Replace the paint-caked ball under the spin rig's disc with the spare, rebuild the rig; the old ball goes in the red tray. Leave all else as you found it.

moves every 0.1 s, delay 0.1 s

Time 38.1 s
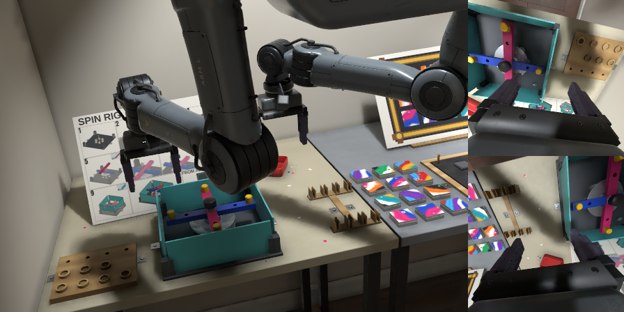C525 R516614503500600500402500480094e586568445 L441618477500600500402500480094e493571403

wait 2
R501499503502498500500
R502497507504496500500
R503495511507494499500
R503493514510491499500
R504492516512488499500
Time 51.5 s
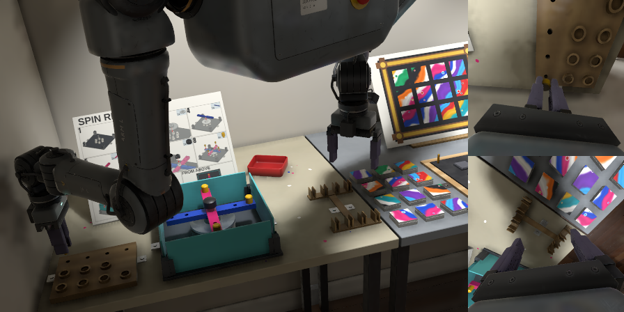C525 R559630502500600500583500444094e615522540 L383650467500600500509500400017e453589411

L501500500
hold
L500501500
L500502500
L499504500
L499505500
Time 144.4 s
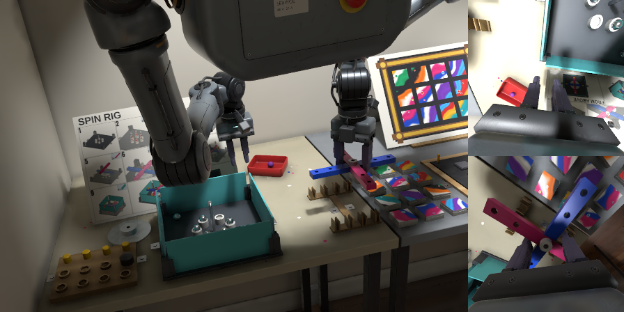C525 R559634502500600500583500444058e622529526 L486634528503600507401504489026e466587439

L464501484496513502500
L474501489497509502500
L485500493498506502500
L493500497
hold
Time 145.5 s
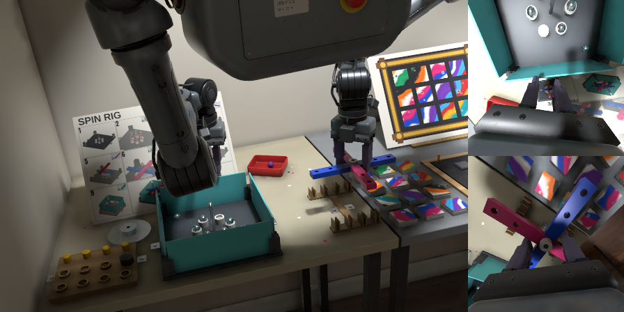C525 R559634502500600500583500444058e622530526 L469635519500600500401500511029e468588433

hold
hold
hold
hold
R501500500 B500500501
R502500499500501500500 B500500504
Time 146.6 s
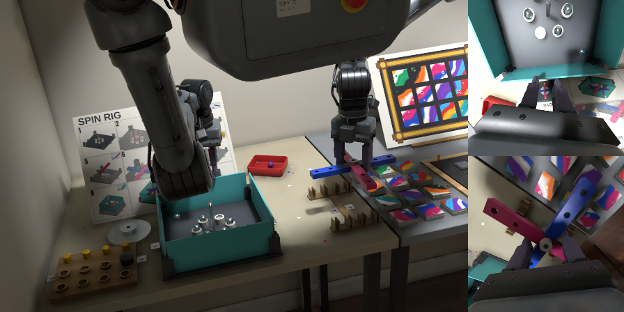C525 R559634502500600500582500443057e621529528 L466635518500600500400500507029e466588431

R508499494500503500500 B500500517
R509499494500504500500 B500500519
R510500494500504500500 B500500521
R510500493500504500500 B500500522
R510499493500504500500 B500500522
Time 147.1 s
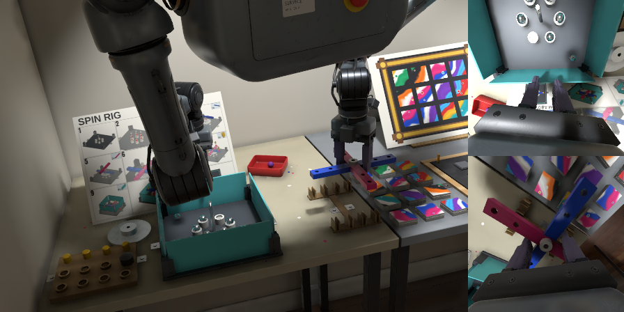C525 R559634502500600500583500444057e620528531 L460635514500600500400500500029e466588427

R511499493500505500500 B500500522
R511500493500505500500 B500500523
R511500493500504500500 B500500523
R511500493500504500500 B500500522
R510500493500504500500 B500500521
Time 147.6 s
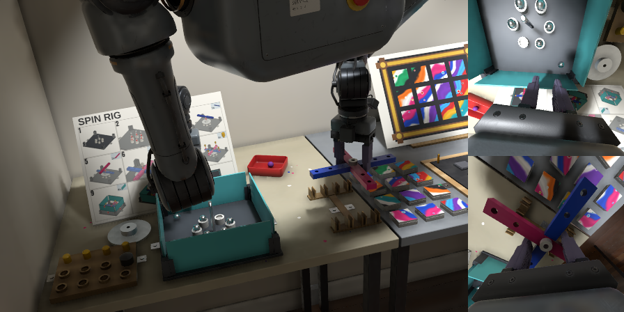C525 R559634502500600500583500444057e618526535 L453635508500600500400500491029e467588423

R509499493500504500500 B500500521
R509499494500504500500 B500500520
R509500494500504500500 B500500518
R508500495500503500500 B500500515
R506499496500503500500 B500500513
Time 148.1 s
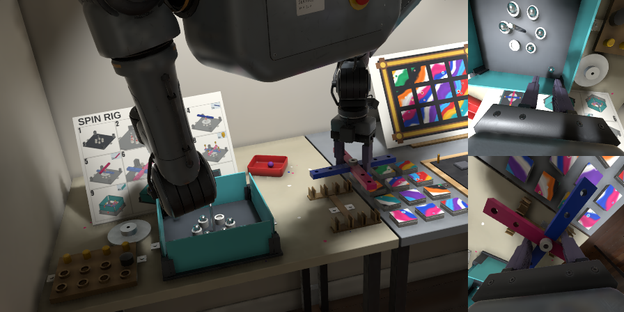C525 R559634502500600500583500444057e616524539 L448635503500600500401500484029e468588419

R505499497 B500500512
R505500497500502500500 B500500510
R504500498 B500500507
B500500504
R500499500
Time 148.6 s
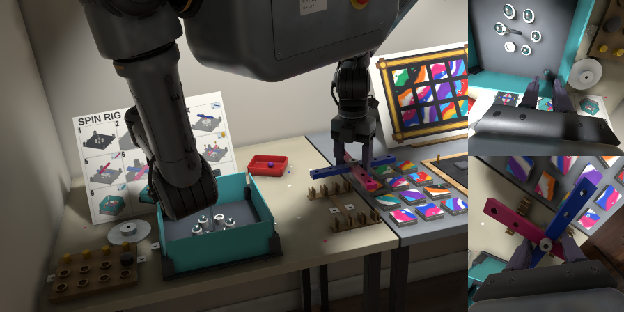C525 R559634502500600500583500444057e614523540 L445635501500600500402500480029e468588417

hold
hold
L499509502
L498518504
L498526506
L498530506
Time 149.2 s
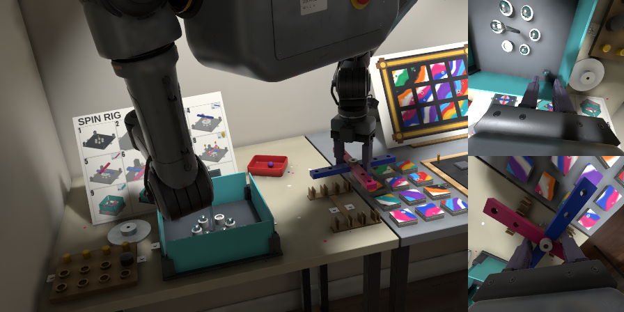C525 R559634502500600500583500444057e614523541 L445639501500600500402500480029e466588417

L498530504
L499527501
L500522500
L501516500
L500511500
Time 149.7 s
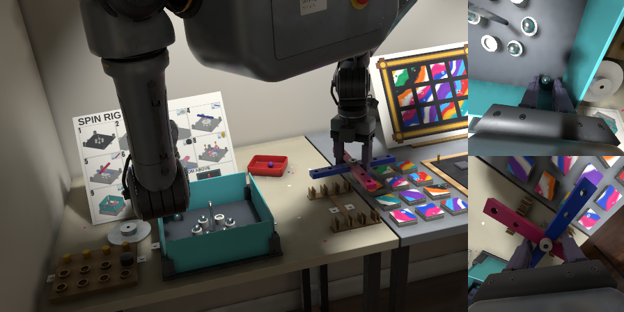C525 R559634502500600500583500444057e614523541 L444654503500600500402500480029e457588417

L500509500
L500506500
hold
hold
L500500500500500500471
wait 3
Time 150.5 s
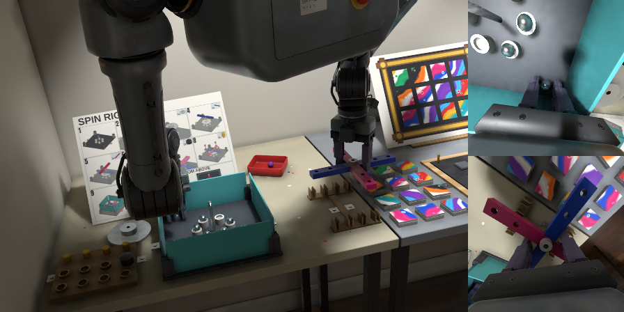C525 R559634502500600500583500444057e614523541 L444658503500600500402500480029e455588417

hold
hold
hold
hold
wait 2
L500491500
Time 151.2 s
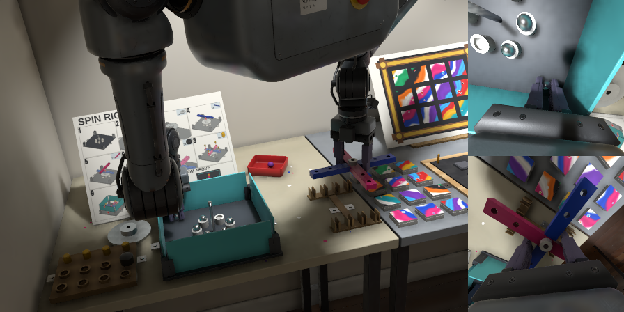C525 R559634502500600500583500444057e614523541 L444658503500600500402500480017e455588417

L502480500500499500500
L507475499500493500500
L514476496500486500500
L522485493500477500500
L529494491500469500500
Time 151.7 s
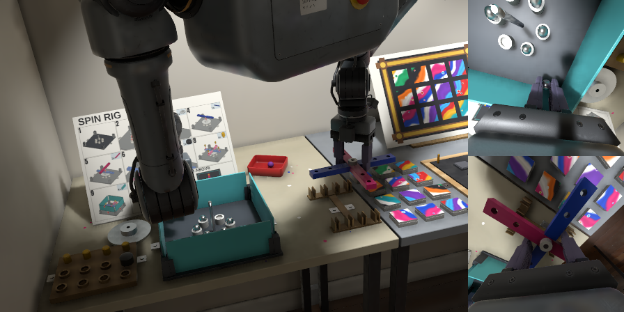C525 R559634502500600500583500444057e614523541 L448647502500600501406500465017e461589415

L531499490500466500500
L532500490500467500500
L531501490500467500500
L531501491500468499500
L525501492500473499500
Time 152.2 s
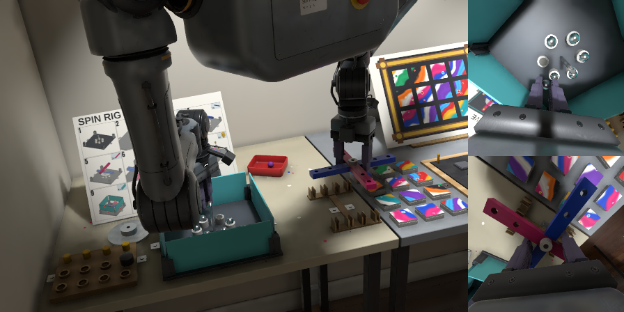C525 R559634502500600500583500444057e614523541 L466647497500600500446500416017e463590407

L518500494500480500500
L509500497500490500500
L503500500500497500500
hold
L500500500
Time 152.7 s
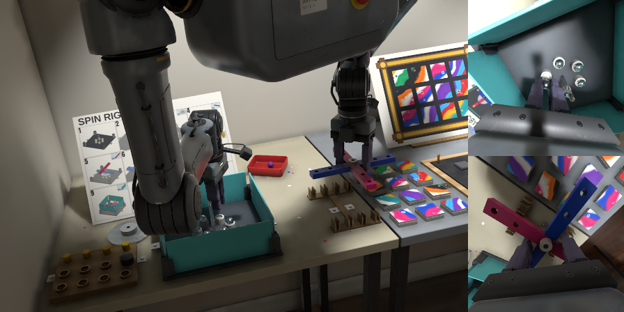C525 R559634502500600500583500444057e614523541 L472647496500600500468500405017e463590405

L500501500
L500507500
L500513500
L500514499
L500512500
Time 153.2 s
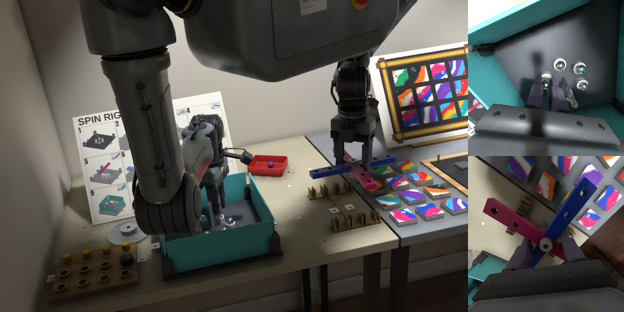C525 R559634502500600500583500444057e614523541 L472651495500600500468500405017e463590406

L500509500
L500507500
L500504500
L500502500500500500511
hold
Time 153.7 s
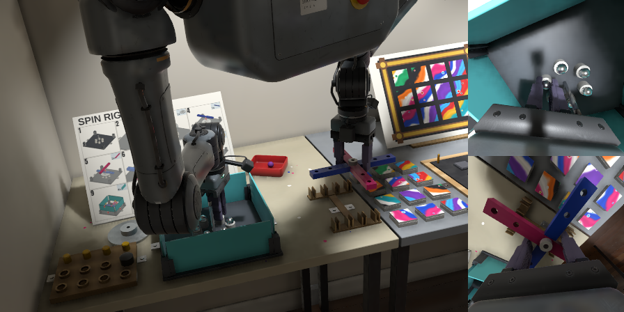C525 R559634502500600500583500444057e614523541 L472655495500600500468500405017e463590406

hold
hold
hold
hold
L500490500
L500478500
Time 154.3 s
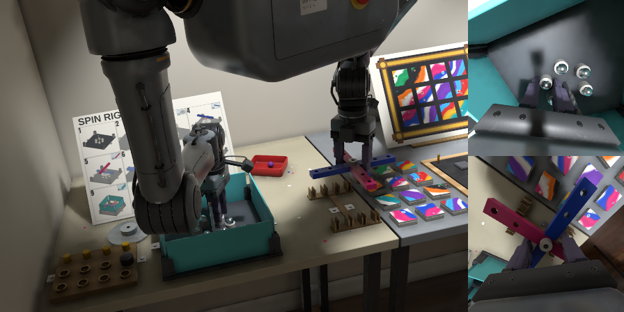C525 R559634502500600500583500444057e614523541 L472655495500600500468500405028e463590406

L500468500
L499463500
L498465500
L495471501500500500506e505500502
L485482501500501500500
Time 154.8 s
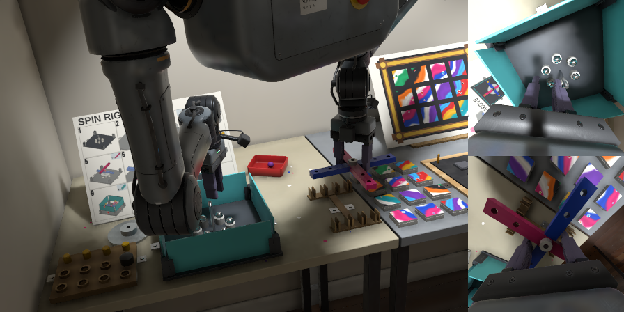C525 R559634502500600500583500444057e614523541 L472637495500600500468500405028e463590405

L473493501499502500514
L460498501499504500500
L452500502500504500522
L448500503500504500500
L447500503500505501508
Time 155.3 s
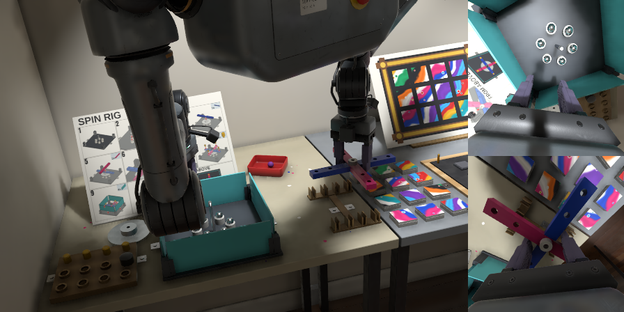C525 R559634502500600500583500444057e614523541 L452634495501600500463500407050e465590406

L447500503500505501500
L447500502500504500508
L448501502500504500500
L452504502500504501504
L462513502500503501500
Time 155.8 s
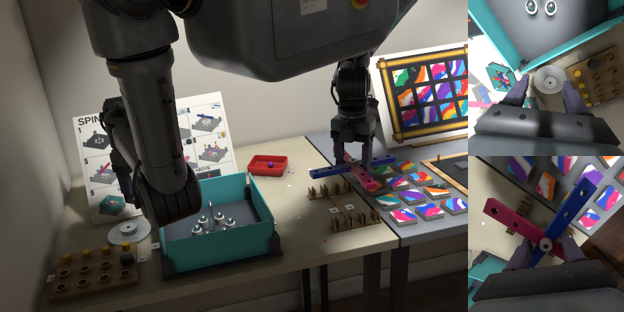C525 R559634502500600500583500444057e614523541 L423634495501600500455500411070e462589413

L473521501500502501500
L486522500
L495518500
L500511500
hold
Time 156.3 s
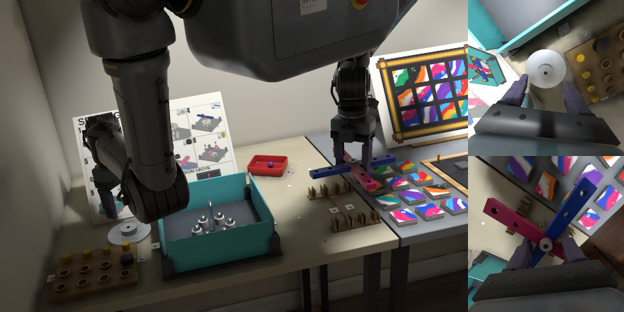C525 R559634502500600500583500444057e614523541 L413644495500600500452500412070e456588416

hold
hold
L500507500500500500495
L500515501500500500490
L500521501
L500522500
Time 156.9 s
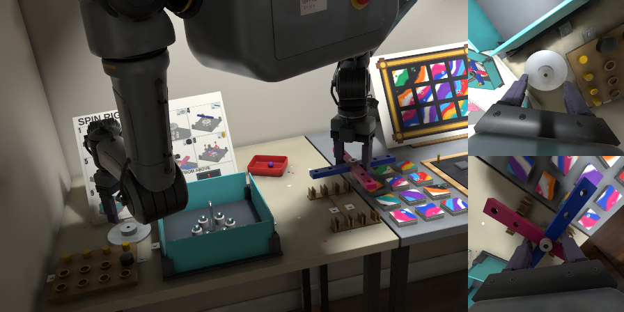C525 R559634502500600500583500444057e614523541 L413648495500600500452500412070e455588416

L500520500
L500517501
L500513501
L500510500
L500506499
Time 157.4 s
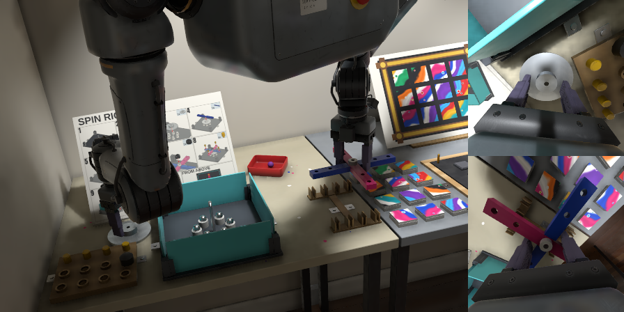C525 R559634502500600500583500444057e614523541 L413658496500600500452500412060e453588416

L500503500
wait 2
L500500500500500500460
L500500500500500500460
L500500500500500500460
hold
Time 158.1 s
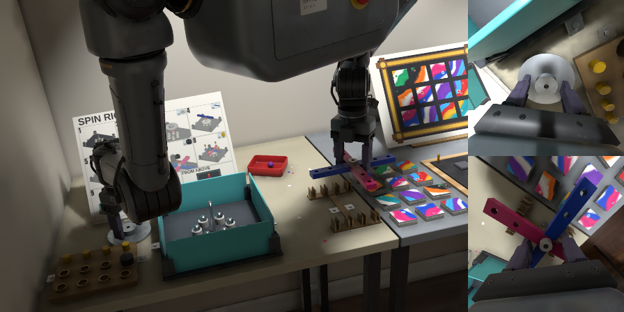C525 R559634502500600500583500444057e614523541 L413660496500600500453500412060e453588416

hold
L501500500500500500460
L501500500500500500490
L500500500500501500490
L500498500500501500490
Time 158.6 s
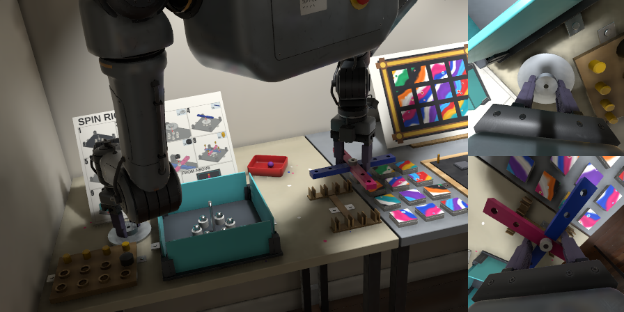C525 R559634502500600500583500444057e614523541 L413660496500600500452500412042e453588416

L500489500
L500477500
L500463501
L500453501
L502453500
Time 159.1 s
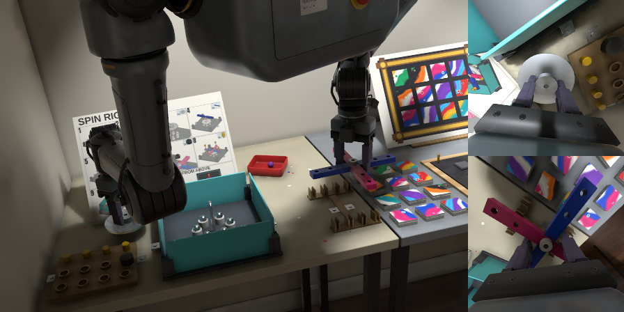C525 R559634502500600500583500444057e614523541 L413647496500600500452500412041e455588416

L505460499
L517474496
L530487494
L542496490
L550499488
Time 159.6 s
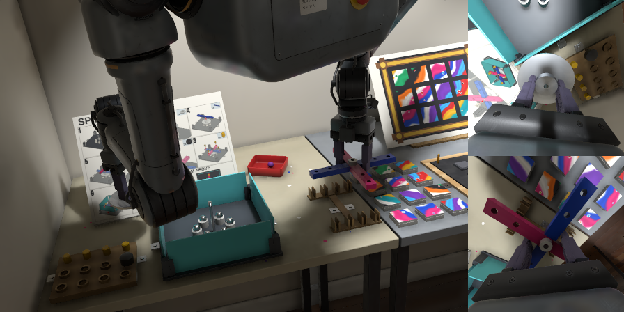C525 R559634502500600500583500444057e614523541 L423632494499600500452500412041e460589414

L554499488e516501477
L555499489e513500478
L554500489
L552500488500500499500
L547500489
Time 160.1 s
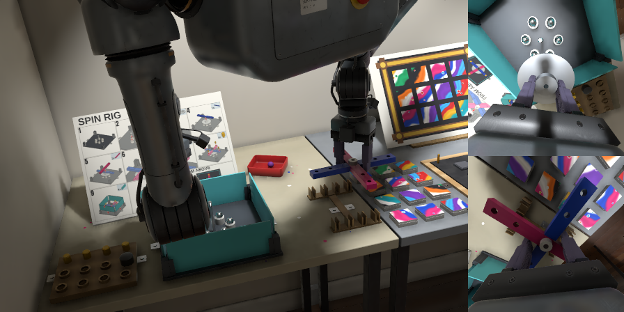C525 R559634502500600500583500444057e614523541 L453632488499600500452499412041e466589401

L540500492
L527504495
L514507497
L505505499
L501501500
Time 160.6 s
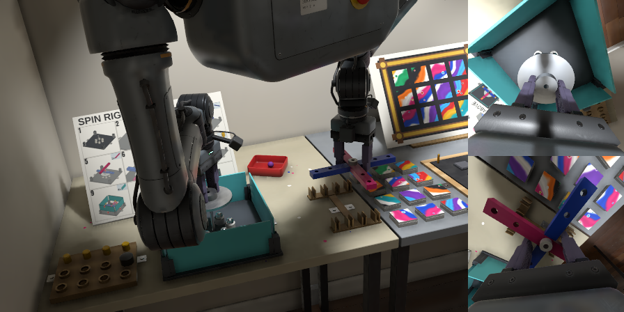C525 R559634502500600500583500444057e614523541 L469634485500600500452500412041e465589396

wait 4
L500500500
L499502500
L499503500
L500503501
L500503501
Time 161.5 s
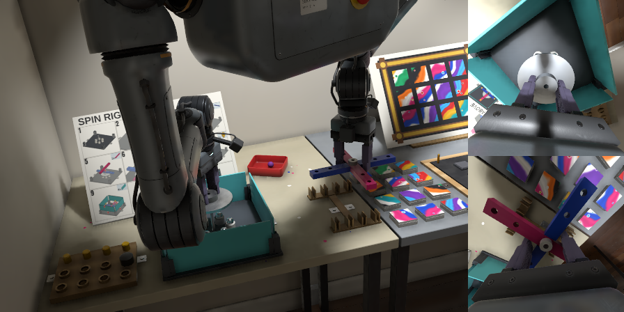C525 R559634502500600500583500444057e614523541 L469635485500600500452500412041e465589396

L500503500
L500503500
L500501500
hold
hold
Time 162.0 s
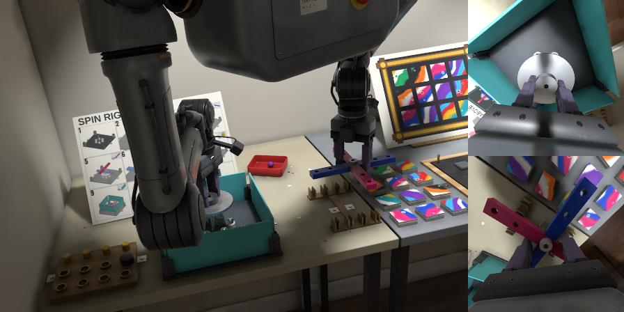C525 R559634502500600500583500444057e614523541 L469637485500600500452500412041e465589396

hold
L500507500
L500516500
L500520500
L500520500
L500516500
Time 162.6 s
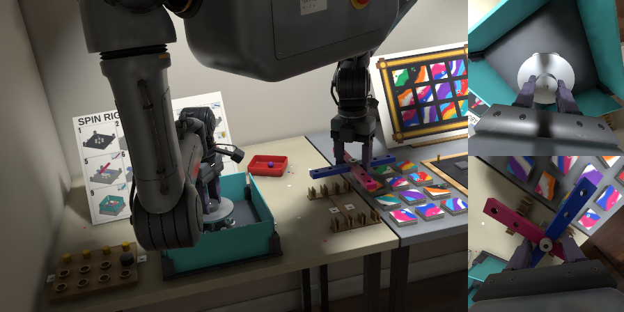C525 R559634502500600500583500444057e614523541 L469643485500600500452500412041e464589395

L500511500
L500507500
L500505500
L500504500
L500503500500500500519
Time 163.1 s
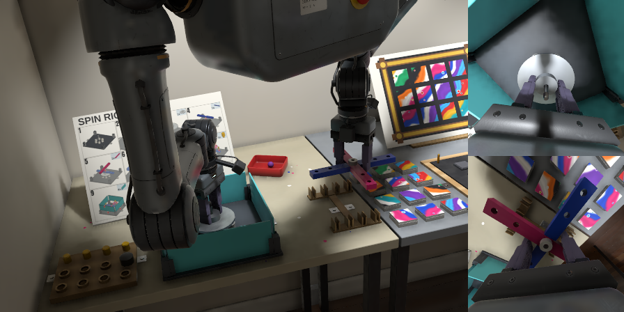C525 R559634502500600500583500444057e614523541 L469649485500600500452500412041e463589395

hold
hold
hold
hold
hold
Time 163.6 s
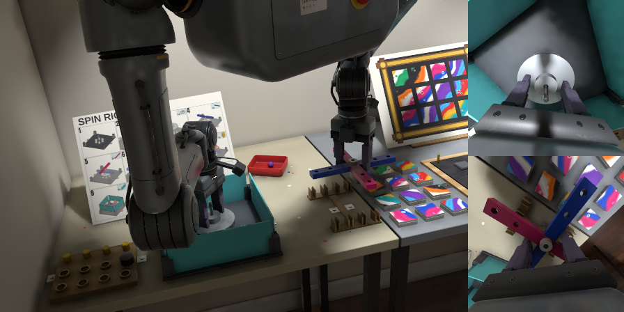C525 R559634502500600500583500444057e614523541 L469650485500600500452500412060e462589395

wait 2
R491500499 L501489500
R481500497 L501478500
R470499496 L499470500
R463499495 L498467500
R458500494 L492474497
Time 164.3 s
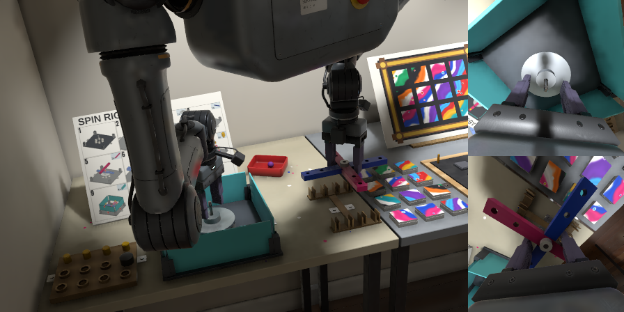C525 R551634501500600500583500444057e605529546 L469642485500600500452500412060e464589395

R455500494e433525520 L484484494
R454500493e433520515 L473493488500501500500
R454500493e435517508 L463498483500502500497
R454500492 L456500480500502500500
R454500493e440505501 L452501479500502500500
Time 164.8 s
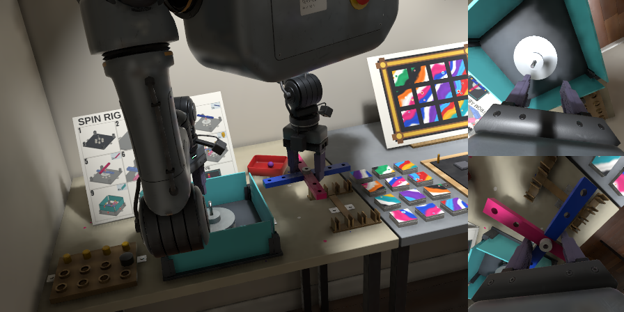C525 R527634496500600500583500444057e570541553 L458633480500600500450500413060e468589391

R454500493e436493501 L451500479500503501500
R454499494e442493497 L451500480
R454499494e448492494 L452501480500502501500
R454499493e450490491 L455504480499502500500
R454499494e456492488 L464512484500502500500
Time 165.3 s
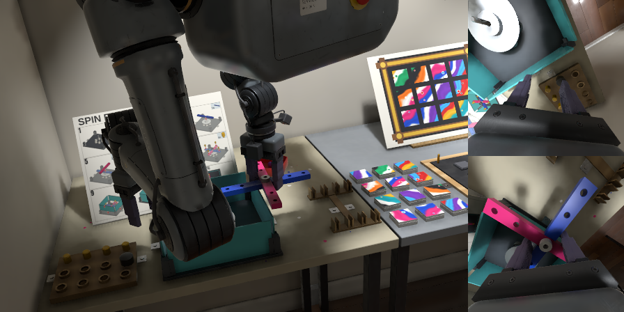C525 R502634491500600500583500444057e538540551 L432634467500600501447501415057e476587389

R454500494 L474520489500501501500
R457500493 L486521494
R459500493e467495484 L494518498
R465499495e469487487 L499510500
R474500497e477490489 L500503500
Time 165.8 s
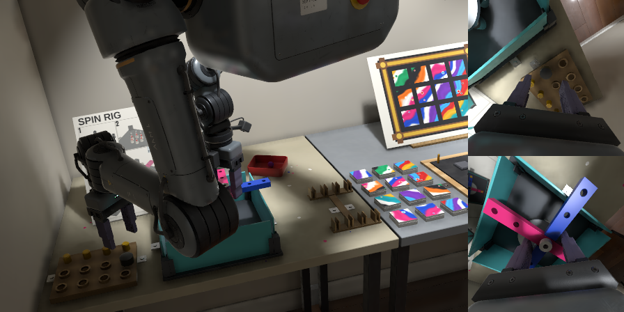C525 R477634487500600500583500444057e517538542 L419643461500600500445500416057e476588391

R485504498
R494507499
R498505500
L500500501
hold
